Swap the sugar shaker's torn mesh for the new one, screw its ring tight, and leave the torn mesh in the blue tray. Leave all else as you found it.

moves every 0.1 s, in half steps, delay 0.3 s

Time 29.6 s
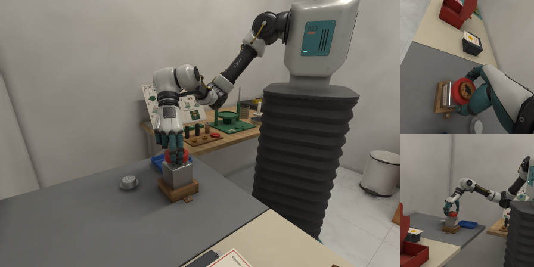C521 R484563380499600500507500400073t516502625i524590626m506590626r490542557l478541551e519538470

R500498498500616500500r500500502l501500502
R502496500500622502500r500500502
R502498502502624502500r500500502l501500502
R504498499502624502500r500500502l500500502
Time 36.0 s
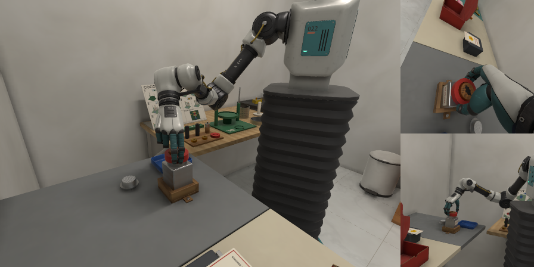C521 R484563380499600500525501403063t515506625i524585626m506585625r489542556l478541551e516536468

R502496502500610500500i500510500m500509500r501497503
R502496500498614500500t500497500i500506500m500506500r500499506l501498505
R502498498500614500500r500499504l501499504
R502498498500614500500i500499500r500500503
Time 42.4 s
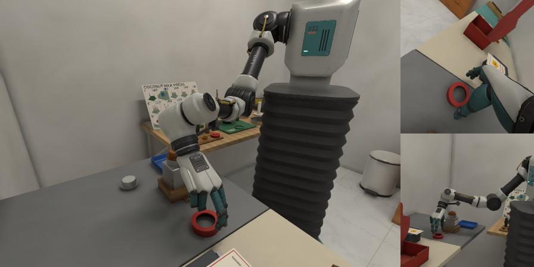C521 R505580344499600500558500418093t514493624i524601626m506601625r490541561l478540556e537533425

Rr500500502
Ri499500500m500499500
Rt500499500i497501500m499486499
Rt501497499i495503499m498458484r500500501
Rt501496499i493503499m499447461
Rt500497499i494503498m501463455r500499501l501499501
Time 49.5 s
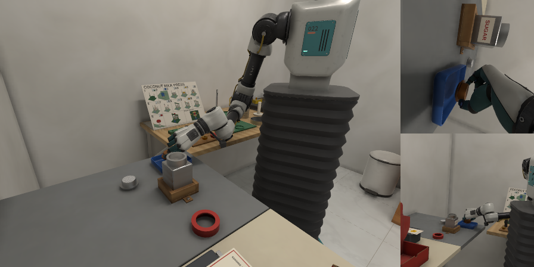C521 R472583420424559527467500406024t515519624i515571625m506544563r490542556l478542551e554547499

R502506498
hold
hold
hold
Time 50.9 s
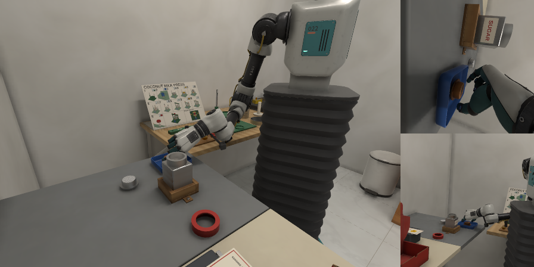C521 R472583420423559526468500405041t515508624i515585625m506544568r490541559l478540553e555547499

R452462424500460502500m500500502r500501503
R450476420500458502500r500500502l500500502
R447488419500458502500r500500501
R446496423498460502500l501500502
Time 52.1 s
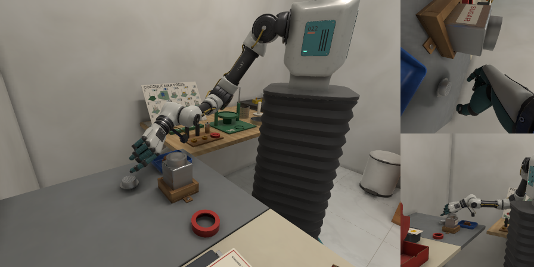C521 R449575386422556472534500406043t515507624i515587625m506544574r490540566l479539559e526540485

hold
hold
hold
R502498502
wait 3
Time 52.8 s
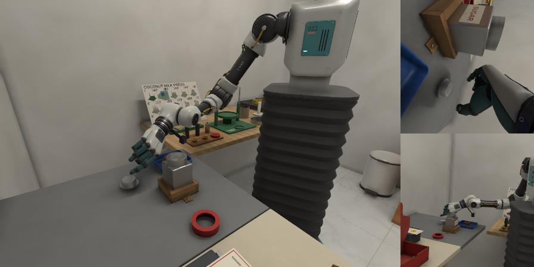C521 R449576386423556470536500407043t515507624i515587625m506544574r490540566l479539559e525540485

R497516496t500502500i500497500
R491534496t501507500i501493500m500500499r500500498l500500499
R488550492t500502500i500498500m500500501r500500499l500500501
R486550493t500506500i500494500m500500499r500500499l500500499
R489544494t500508500i500490500m500500501r500500501l500500501
R493528497t500510500i500488500
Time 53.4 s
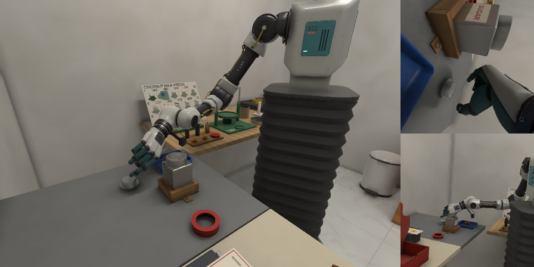C521 R448579386423556471536500407039t515509624i515584625m506544574r490540566l479539559e526541483

R498514498t500510500i500490500
Rt500509500i500498500
Rt501501499i501496499m500500499l500500499
Rt501505499i501491498m500500497r500500497l500500497
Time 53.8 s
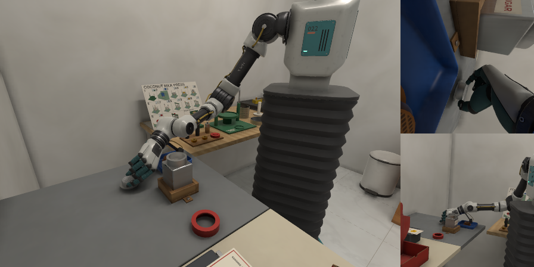C521 R446588385423556470536500407026t515518625i515574625m506544574r490540566l479539560e527542478

Rt502508498i502487497l501500497
Ri501489498m500500497r500500497
Rt502512498i501488498m500500497r500500497l501501498
R502488502m500500497l501501498
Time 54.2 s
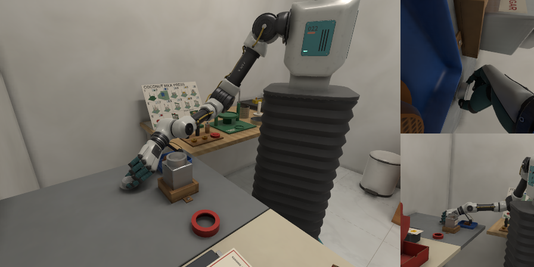C521 R445589385422556470536500407024t514519624i515572625m506544573r490540565l478539559e527542477

R502472500m500500497r500500497l500500498
R508446498m500500497r500500497l500500498
R518420497500498500500
R536404497500496500500t500511498m500500497r500501497l500501498
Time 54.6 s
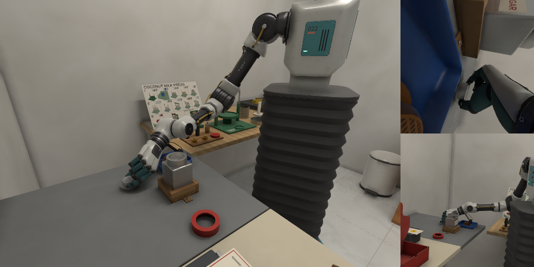C521 R446589385423556471536500407023t515519624i515571625m506544569r490540561l479540556e527542478

R554396493500494500500
R570404492500494500500
R582410490500494500500m500501498r499501499l500501499
R591424488
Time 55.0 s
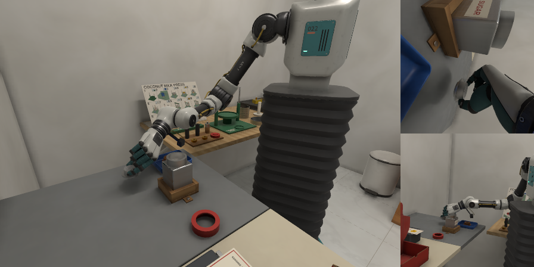C521 R449576385423556470537500407022t515519624i515570625m506544566r490540558l479540553e525540483

R599440487500496500500
R597462487500496500500r500502499l500500499
R591482486500494500500
R573504490
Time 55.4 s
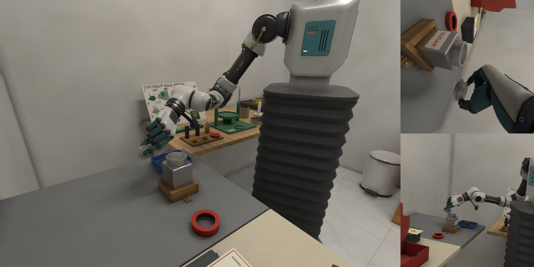C521 R464558383424556467540500408023t515520624i515570625m506545563r490541557l478542552e527540489

R551516492
R530518496500498500500
hold
R504502499
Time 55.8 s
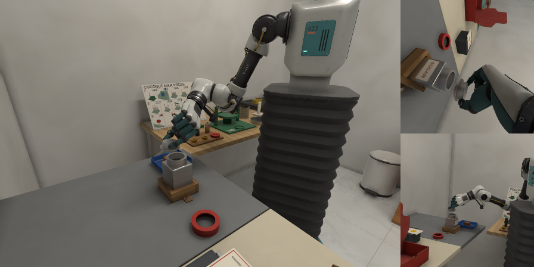C521 R481554381425556465543500410023t515520624i515570625m506545563r490543556l478542551e540547486

hold
hold
hold
hold
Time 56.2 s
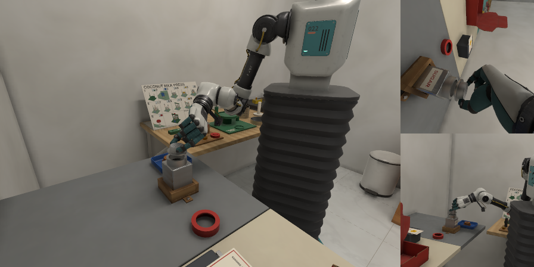C521 R485557380425556464543500410023t515520624i515570625m506545563r490543556l478542551e545549485

R502496498
R501496496
hold
R502498498
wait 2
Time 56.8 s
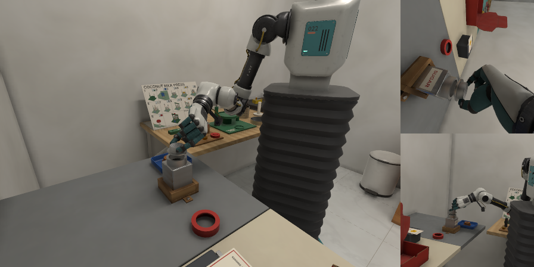C521 R485557380426556464543500410023t515520624i515570625m506545563r490543556l478542551e545549485

R502500500
R500504498
R498508498500500502500
R500508498
R502508500
R502508500
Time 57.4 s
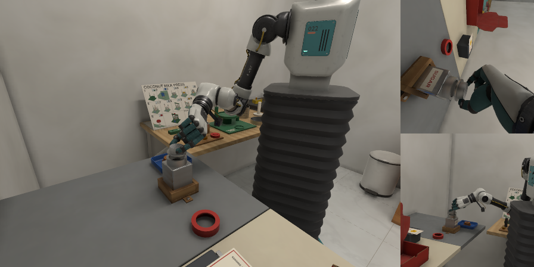C521 R485557380426556464543500410023t515520624i515570625m506545563r490543556l478542551e545549485

R502510500
R502510500
R502508498t499511498
R502508498
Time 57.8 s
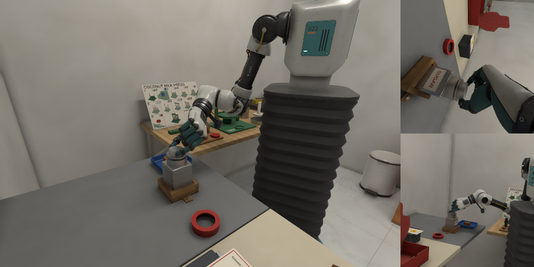C521 R485559380425556464543500410023t515520624i515570625m506545563r490543556l478542551e546549485

R502508500
R502506500
hold
hold
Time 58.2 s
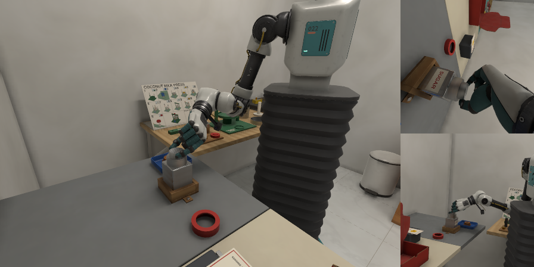C521 R485561380425555464543500410023t513519624i514570625m506545563r490543556l478542551e547549485

Rt501505499i501494499
R502502500t501500500i500500501
R502500500t500498500i500502500
R502496500t500496500i500504500
R502482498t501490500i501512499m500499503r500499502l500499501
R501466496502500498500t502479500i501523499m500499506r500497504l501497503
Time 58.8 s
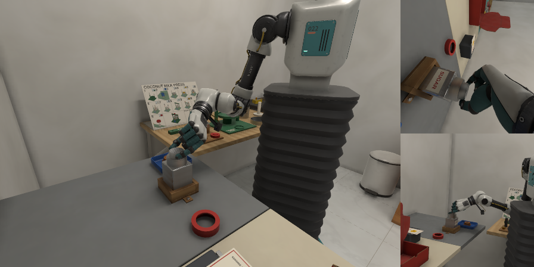C521 R485561380425555464543500410025t513518624i514572626m506545563r490543556l478542551e547549485

R506452487504502491500t502481501i501522500m500500506r500499505l501498505
R511448475507502482500t501487500m500500506r500499503
R524456455511504473500m500500505r500500502
R533470439516504466500m500500504r500500502l500500502
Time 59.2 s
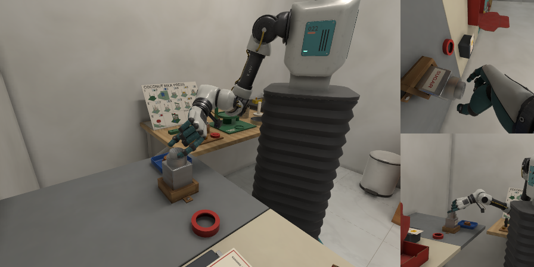C521 R485558380426557464543500410049t514503624i515590625m506544567r490541559l478539553e546549484

R540486425517504462500r500500502
R540498425517502462500r500500502
R539510427515502462500m500500501r500500502l501500502
R537520430515504462500r500500502
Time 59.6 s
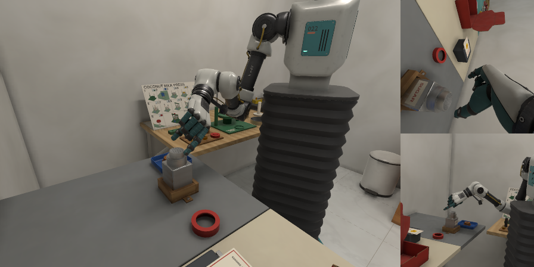C521 R490551371437572471541500409061t514495624i515599625m506544573r490541562l478539557e545550468

R536530434515504460500r500500502
R533538439515504462500l500500501
R526548448515502462500r500499501
R522558455515502462500
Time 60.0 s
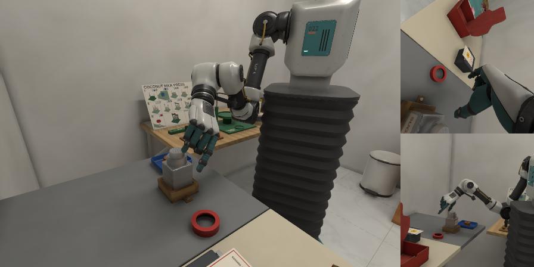C521 R498555357458589481539499408061t514495624i515599625m506544574r490541565l479539559e548547445

R516564466515504464500
R509564476514504467500
R506554487511502473500
R501538494506502480500
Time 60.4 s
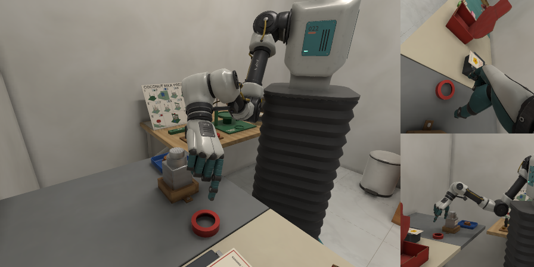C521 R503566347482598492537500407061t514495624i515599625m506544574r490540566l478539559e546542434

R502520500502502489500
R502506502
R504498501500500500500
hold
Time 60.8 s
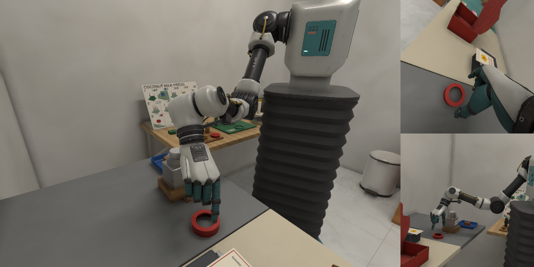C521 R505577344499600500535500406061t514495624i515599625m506544574r490540566l478539559e541538429

hold
Rm500500501
Rt501499500i502502500m499501512
Rt501496500i505505500m498514535
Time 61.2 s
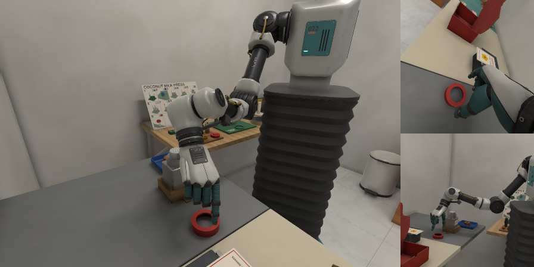C521 R505577344500600500535500406061t514495624i515599625m506544574r490540566l478539559e540538429

Rt500494499i507506499m499537546
Rt500495499i506504499m501557536
Rt500497499m502548515
Rm502528502
hold
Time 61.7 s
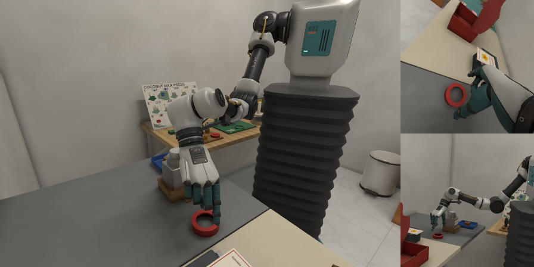C521 R505577344500600500535500406074t515491624i520603625m505557610r490540566l478539559e540538429

hold
R502516502t500504501i500498500m500498499
R502534502t500508502i500495501m500495500
R504552501t500507501i500496500
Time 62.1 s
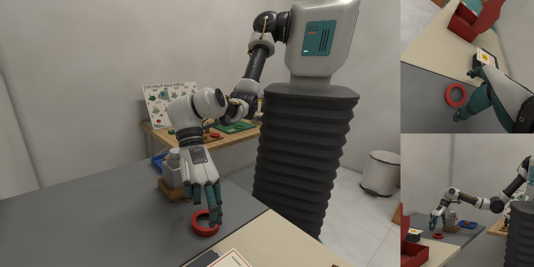C521 R505577344500600500535500406096t515488623i523604625m507606626r490540566l479539559e540538429

R502552502t500511500i501495499m500490500
R502544502t500512500i501496498m500489500
R502530502t500511500m500489500
R502512500t500511500i500493499m500488500
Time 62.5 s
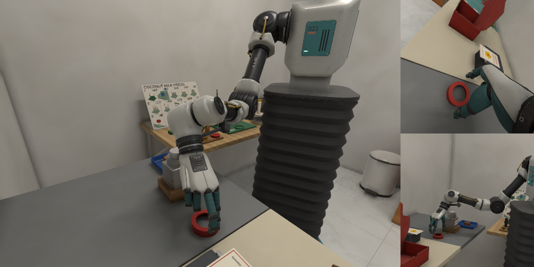C521 R505583344500600500535500406089t515495624i523596627m507602626r490540566l478539559e541538429

Rt500505500i500489500m500489500
Rt500501500i500499500m499500500
R502496502t500514499i500498500m500497499r500500499l500500499
Rt501528497i499493500m500492498r500500497l501500497
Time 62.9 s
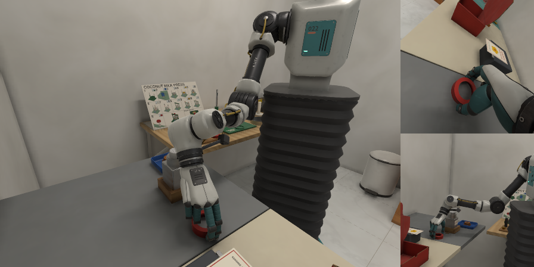C521 R505591345500600500535500406066t515508624i524590625m507589626r490540566l479539559e541538429

Rt502534494i499486500m500485497
Rt502531494i499484499m500484497r500500497l501501497
Rt502532494i499481499m500481497r500500497l501501497
hold
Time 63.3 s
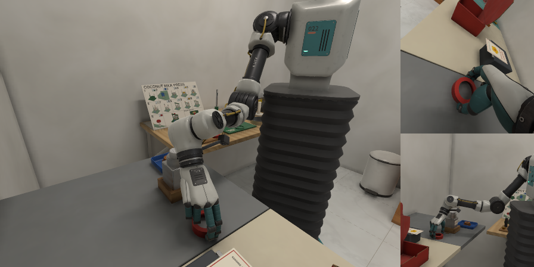C521 R505591344500600500535500406063t515510624i524589625m506588625r490540565l479539558e541538429

R502496502i498482499r500500497l500500498
R503496504
Rt502533493i498483499r500501497l500500498
R502496502
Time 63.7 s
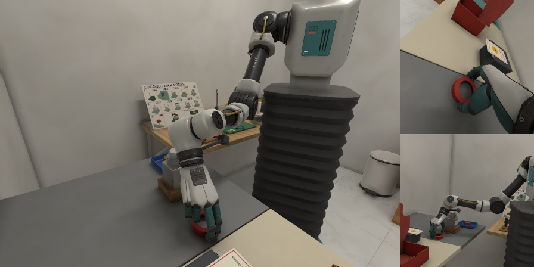C521 R505591345500600500535500406062t515511625i524588625m507587625r490540561l479540554e541538429

hold
Rr499501499l500501499
R502486500500496500500
R502468502500492500500
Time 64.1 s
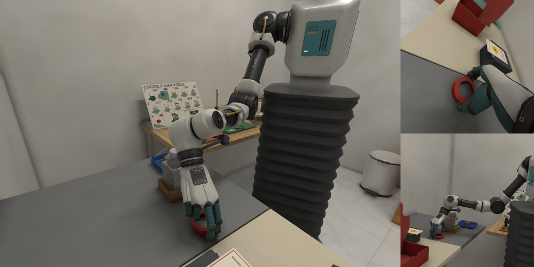C521 R505591345500600500535500406062t515511625i524588625m506587625r490541558l479540552e541538430

R500440502500486500500r500501499l500501499
R500420508500480500500
R493404516500476500500
R487398527500474500500
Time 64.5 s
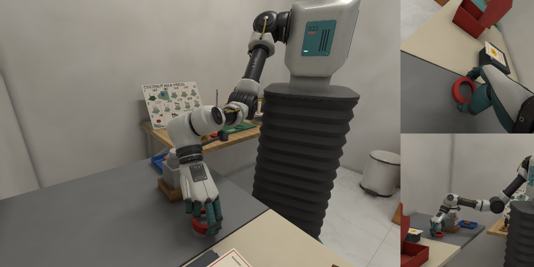C521 R505587345500600500538500408062t515511625i524588625m506587625r490542557l478541551e541538429

R478398541500472500500
R470406557500472500500
R463416570502472500500
R457430580502472500500
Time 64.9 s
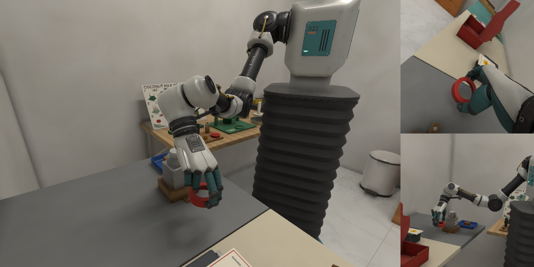C521 R503569348499600500553500415062t515511625i524588625m506587625r490542556l478542551e536535429

R453448585502472498500
R450464589500472498500
R455480584500476498500
R461494573502480500500
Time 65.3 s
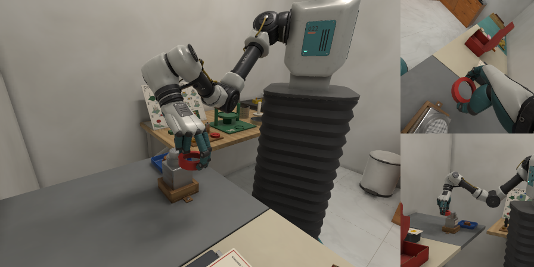C521 R495554362499600500568501427062t515511625i524588625m506587625r490542556l478542551e524532435

R474510554502482500500
R486524531500486500500
R494532513500488500500
R499530504502492500500
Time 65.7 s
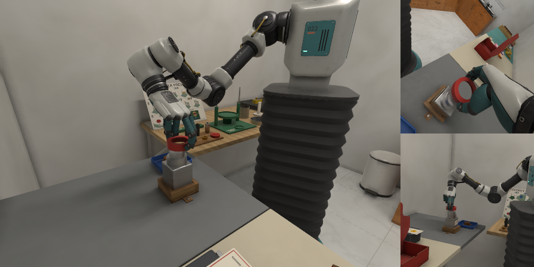C521 R486551377500600500579500438062t515511625i524588625m506587625r490542556l478542551e512528448

R502522502502494500500
hold
hold
R502496502
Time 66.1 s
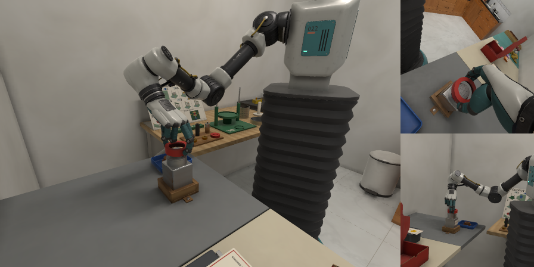C521 R484558380500600501583500444062t515511625i524588625m506587625r490542556l478542551e511528450

hold
R502498502
R500500502498500500500
R498504502
R498508502
R500508502
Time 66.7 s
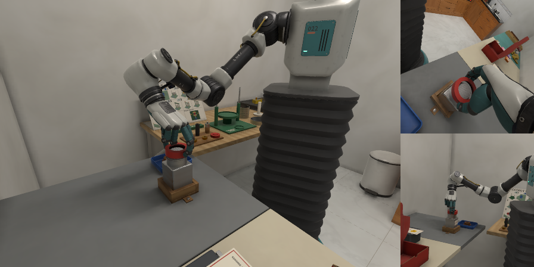C521 R484559380500600500584500445062t515511625i524588625m506587625r490542556l478542551e511528449

R502508502
R502508500
R504508499
R502508502
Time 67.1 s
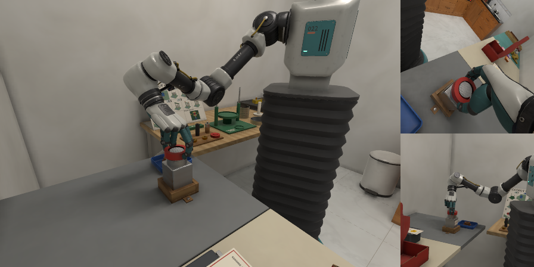C521 R483561381500600500584500445062t515511625i524588625m506587625r490542556l478542551e511528450

R502504502
hold
R502496502t504533493i498483499m500483497r500501500
hold
